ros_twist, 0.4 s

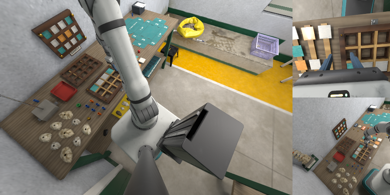R 469 -173 891, -13 -4 -99, -17 99 -2, 56. Base. Camera -38 104 1486, 26 -32 -91, -77 -63 0

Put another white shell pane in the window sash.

twist: {linear: {x: -0.165, y: -0.145, z: -0.019}, angular: {x: 0.09, y: -0.24, z: -0.01}}
gripper: {position: 0.056}
cmd_vel: {linear: {x: 0.000, y: 0.000}, angular: {z: 0.000}}
